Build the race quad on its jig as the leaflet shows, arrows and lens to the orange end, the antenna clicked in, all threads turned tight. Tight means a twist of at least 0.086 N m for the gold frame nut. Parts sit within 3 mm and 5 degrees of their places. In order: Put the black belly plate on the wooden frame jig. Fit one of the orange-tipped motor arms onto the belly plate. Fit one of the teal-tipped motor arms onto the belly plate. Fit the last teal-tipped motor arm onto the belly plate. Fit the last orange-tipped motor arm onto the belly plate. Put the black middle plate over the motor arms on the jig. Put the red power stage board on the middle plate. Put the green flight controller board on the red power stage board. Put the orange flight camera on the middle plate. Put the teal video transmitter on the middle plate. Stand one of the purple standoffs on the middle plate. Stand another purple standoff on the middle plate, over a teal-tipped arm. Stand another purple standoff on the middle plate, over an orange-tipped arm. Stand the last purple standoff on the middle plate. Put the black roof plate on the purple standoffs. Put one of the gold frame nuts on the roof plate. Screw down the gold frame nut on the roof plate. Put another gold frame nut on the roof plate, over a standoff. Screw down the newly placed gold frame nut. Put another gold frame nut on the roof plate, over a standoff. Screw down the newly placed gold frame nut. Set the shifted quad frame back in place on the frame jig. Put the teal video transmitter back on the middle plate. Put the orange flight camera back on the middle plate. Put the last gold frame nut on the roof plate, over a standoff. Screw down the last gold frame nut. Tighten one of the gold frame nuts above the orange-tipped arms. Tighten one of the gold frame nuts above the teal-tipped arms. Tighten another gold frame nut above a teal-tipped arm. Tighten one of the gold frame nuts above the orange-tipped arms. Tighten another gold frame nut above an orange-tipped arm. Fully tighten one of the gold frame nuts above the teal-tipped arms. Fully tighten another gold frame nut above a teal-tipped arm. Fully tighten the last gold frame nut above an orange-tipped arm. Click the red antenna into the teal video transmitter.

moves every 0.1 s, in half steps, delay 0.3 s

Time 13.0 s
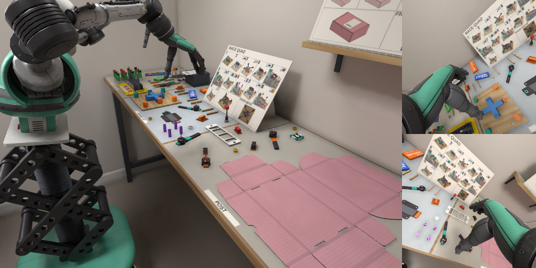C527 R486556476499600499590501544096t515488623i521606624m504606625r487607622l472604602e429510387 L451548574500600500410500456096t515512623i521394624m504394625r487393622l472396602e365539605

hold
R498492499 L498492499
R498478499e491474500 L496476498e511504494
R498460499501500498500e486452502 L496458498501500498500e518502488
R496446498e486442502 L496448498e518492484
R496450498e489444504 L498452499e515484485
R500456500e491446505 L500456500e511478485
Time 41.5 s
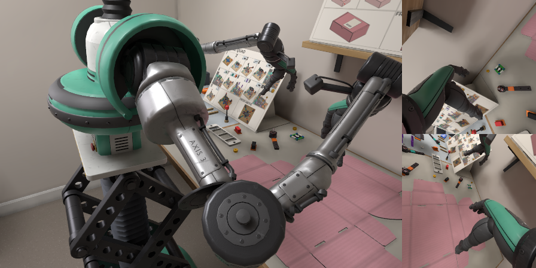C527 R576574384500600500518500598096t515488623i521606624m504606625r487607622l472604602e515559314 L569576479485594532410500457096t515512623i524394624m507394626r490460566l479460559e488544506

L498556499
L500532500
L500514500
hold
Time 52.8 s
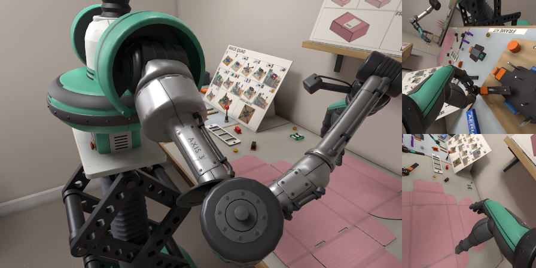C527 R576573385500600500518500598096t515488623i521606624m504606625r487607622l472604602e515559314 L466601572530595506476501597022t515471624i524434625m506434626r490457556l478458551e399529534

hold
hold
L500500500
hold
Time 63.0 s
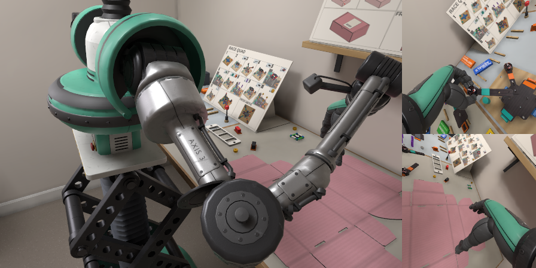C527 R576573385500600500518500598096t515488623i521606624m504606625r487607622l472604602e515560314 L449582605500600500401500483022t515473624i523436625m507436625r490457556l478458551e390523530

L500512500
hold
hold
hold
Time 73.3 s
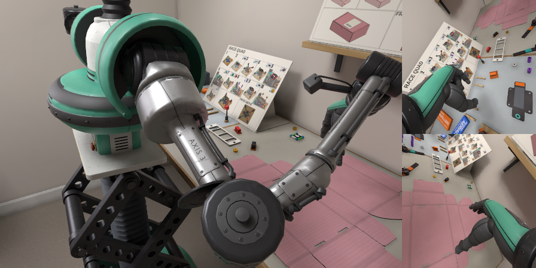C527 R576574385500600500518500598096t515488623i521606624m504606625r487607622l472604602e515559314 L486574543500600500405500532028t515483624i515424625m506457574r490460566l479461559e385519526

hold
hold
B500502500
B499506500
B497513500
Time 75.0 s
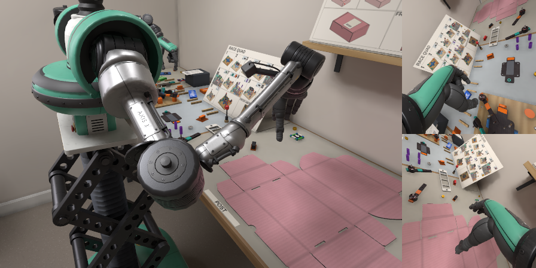C527 R550573413500600500518500598096t515488623i521606624m504606625r487607622l472604602e489559342 L461573569500600500406500535028t516483624i515424625m506457574r490460566l479461559e361519555

B490542501
B491538500
L502498497 B492533500
B494527500
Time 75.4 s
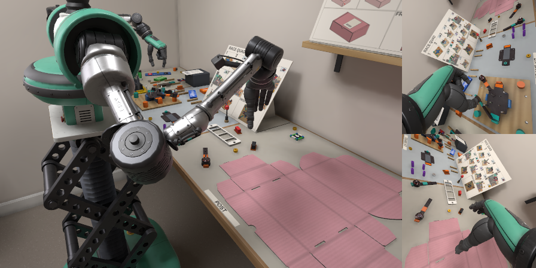C527 R535573429500600500518500598096t515488623i521606624m504606625r487607622l472604602e475559358 L446573585500600500406500535028t516483624i515424625m506457574r490460566l479461559e346519571

B495520500
B497513500
B499506500
hold
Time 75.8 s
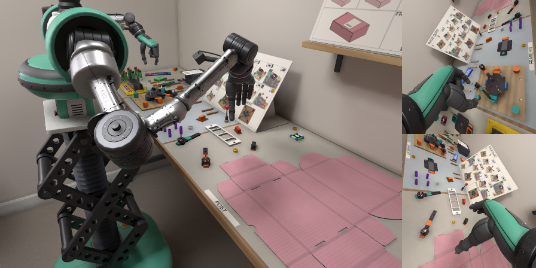C527 R525573440500600500518500598096t515488623i521606624m504606625r487607622l472604602e465559369 L436574596500600500406500535028t515483624i515424625m506457574r490460566l479461559e336519582

hold
hold
hold
hold
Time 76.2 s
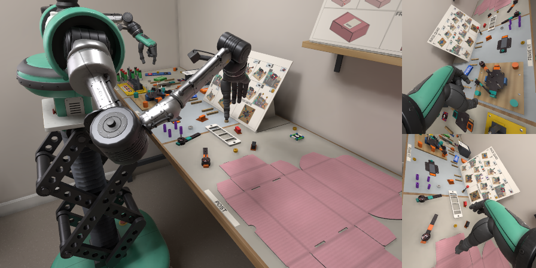C527 R523573443500600500518500598096t515488623i521606624m504606625r487607622l472604602e462559371 L434574599500600500406500535028t516483624i515424625m506457574r490460566l479461559e333519584

L508506502495496504500
L519512504491492508500
L536522509479486516500
L554532515471478523500
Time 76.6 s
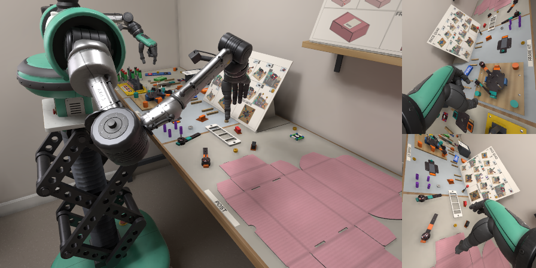C527 R523573442500600500518500598096t515488623i521606624m504606625r487607622l472604602e462559371 L434573599500600500406500535028t516483624i515424625m506457574r490460566l479461559e333519584

L566544517462474527500
L571550520459470527500
L572554518455468527500
L569556516457470524500
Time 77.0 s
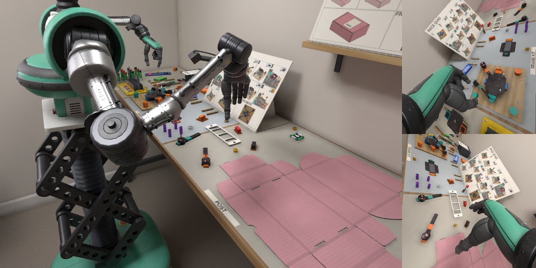C527 R523573442500600500518500598096t515488623i521606624m504606625r487607622l472604602e462559371 L441578600490598485403494525028t516483624i515424625m506457574r490460566l479461559e344526591

L547564511468478516500
L525566505481486510500
L506552501491492504500
L498532499
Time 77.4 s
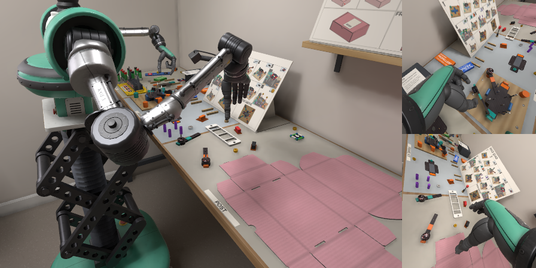C527 R523573443500600500518500598096t515488623i521606624m504606625r487607622l472604602e462559371 L455589602479584451402480508028t516483624i515424625m506457574r490460566l479461559e366539596

L496512500
hold
L500500500
hold
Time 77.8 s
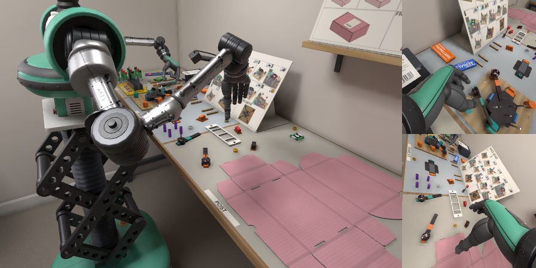C527 R523573442500600500518500598096t515488623i521606624m504606625r487607622l472604602e462559371 L458600602478578441403476503028t516483624i515424625m506457574r490460566l479461559e372545596

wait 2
L500506500
L503516499503500499500
L505530496
L506536494502500497500
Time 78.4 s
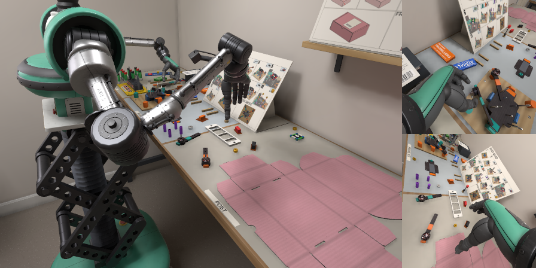C527 R523573442500600500518500598096t515488623i521606624m504606625r487607622l472604602e462559371 L458601602479578442403476503028t516483624i515424625m506457574r490460566l479461559e372545596

L504532493e503504499
L500524491
L496518491
L494518490
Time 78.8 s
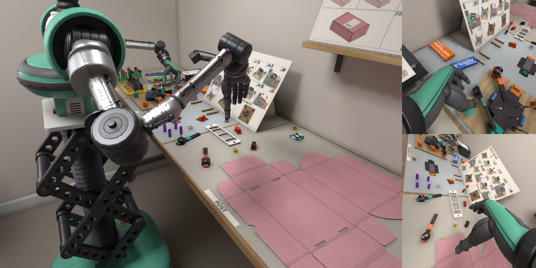C527 R523573442500600500518500598096t515488623i521606624m504606625r487607622l472604602e462559371 L459606602479579443403477503028t516483624i515424625m506457574r490460566l479461559e373547595

L496514491
L498510492
L499506495
hold
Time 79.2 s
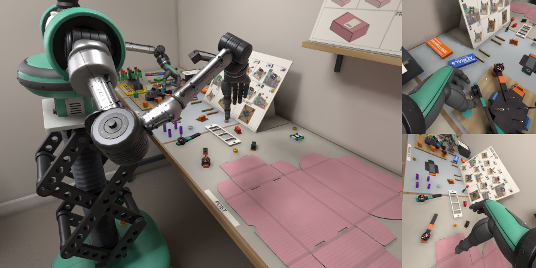C527 R523573442500600500518500598096t515488623i521606624m504606625r487607622l472604602e462559371 L459611600480580443403477503028t516483624i515424625m506457574r490460566l479461559e372547595

hold
hold
L498500499t500494500i500505500
L499502497
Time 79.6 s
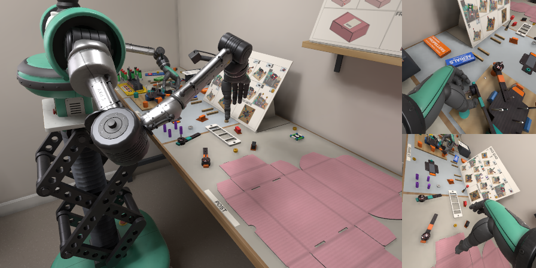C527 R523573442500600500518500598096t515488623i521606624m504606625r487607622l472604602e462559371 L458613599480580443403477503028t516483624i515424625m506457574r490460566l479461559e372548595

Li500505500
L500500500t500496500i500505500
Lt500496500i500505500
Lt500496500i500505500
Lt499495500i500505500
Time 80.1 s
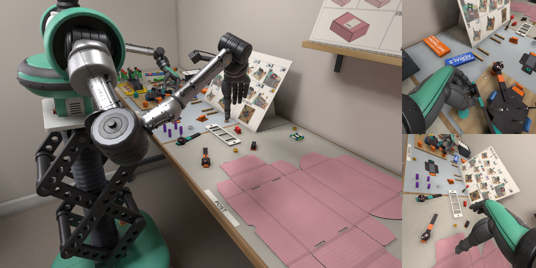C527 R523573442500600500518500598096t515488623i521606624m504606625r487607622l472604602e462559371 L458613598480580443403477503019t516477625i515429625m506457574r490460566l479461559e371548595

Lt500499500i500501500
Lt500495499i500505499m500500499r500500499
Lt500491497i501509497m500500497r500500497l500500498
Lt500490497i501510497l501500497
Lt501489497i502511497m500500497r500500497
L500498500m500500497r500500497l501499497
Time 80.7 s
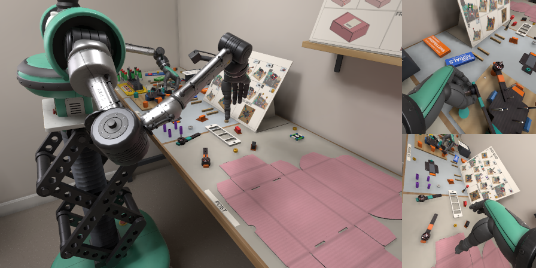C527 R523573442500600500518500598096t515488623i521606624m504606625r487607622l472604602e462559371 L458613598480580443403477503013t515473625i515434626m507457574r490460566l479461559e371548595

L500492500m500500497r500500497
L500484500m500500497r500500497l500500498
L498476499m500500497r500500497l500500498
L498470499500502500500
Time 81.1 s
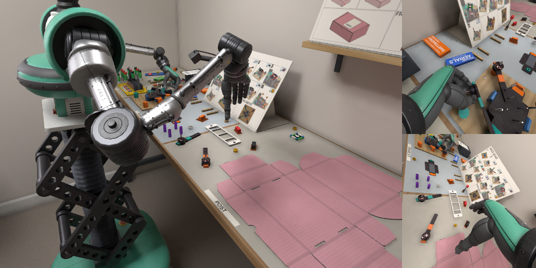C527 R523573442500600500518500598096t515488623i521606624m504606625r487607622l472604602e462559371 L458613598480580443403477503013t515473624i516435625m507456570r490460562l479461555e371548595

L500456500m500500497r500499498l500499498
L500442500
L498436499
L498438499m500499498r500499499l500499499
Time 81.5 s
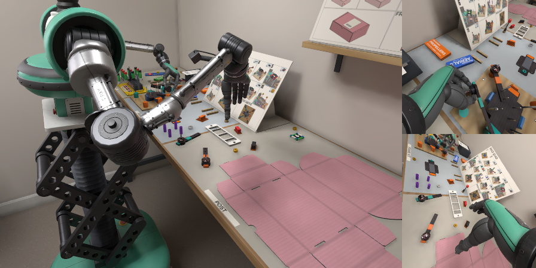C527 R523573442500600500518500598096t515488623i521606624m504606625r487607622l472604602e462559371 L458608598480580443403477503013t515473624i516435625m507456566r490460559l479460553e370546595

L500452500
L500468500
L500484500r499499499
hold
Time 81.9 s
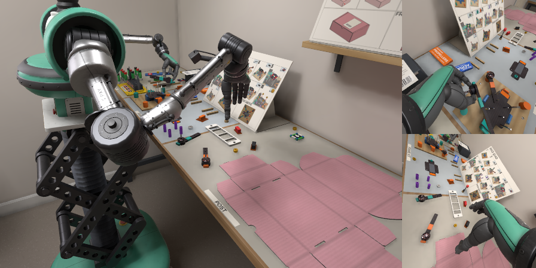C527 R523573442500600500518500598096t515488623i521606624m504606625r487607622l472604602e462559371 L458595598480580443403478503013t515473624i516435625m507456563r490459557l479459551e368542596

hold
L501490498502500501500
L503480495504500500500
L514478476521502496500
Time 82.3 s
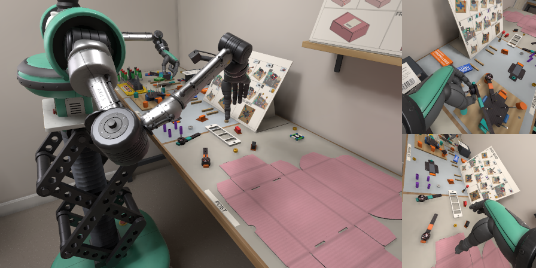C527 R523573442500600500518500598096t515488623i521606624m504606625r487607622l472604602e462559371 L458592598480580443403478503013t515473624i516435625m507455563r490458556l478459551e368541596

L524482454536502493500
L533490438549504491500
L537500431556504491500
L541504429559504490500
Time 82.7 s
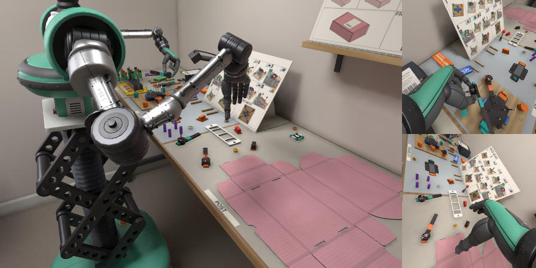C527 R523573443500600500518500598096t515488623i521606624m504606625r487607622l472604602e462559371 L460589595480586452402479502013t515473624i516435625m507455563r490458556l478459551e367540596

L541506429559504490500e533502503
L542506430560504488500e552508502
L541506432560504488500t502489498r500499499
L540508431559504490500
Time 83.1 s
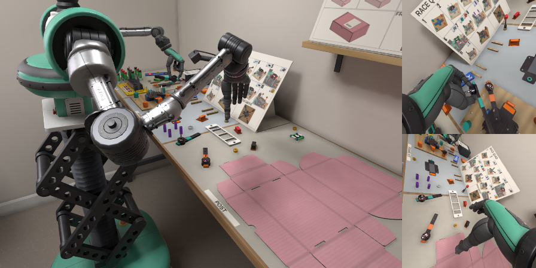C527 R523573442500600500518500598096t515488623i521606624m504606625r487607622l472604602e462559371 L469589582486599491401485498013t515473624i516435625m507455563r490458556l478459551e367539597

L541508432561504491500
L542510430561504491500
L541514432559504490500
L537526438553504491500
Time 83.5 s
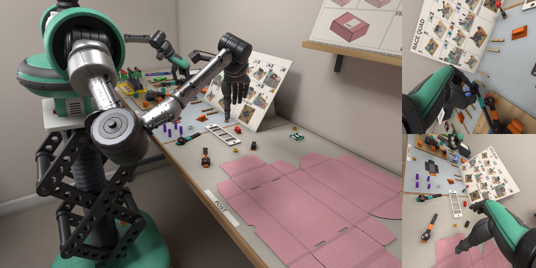C527 R523573442500600500518500598096t515488623i521606624m504606625r487607622l472604602e462559371 L478591568494594534400494497013t516473624i516435625m507455563r490457556l478459551e381542596

L531540449547502495500
L520554465532502496500e558528459
L510564483515502497500e527524474
L502564497505500499500e507522483
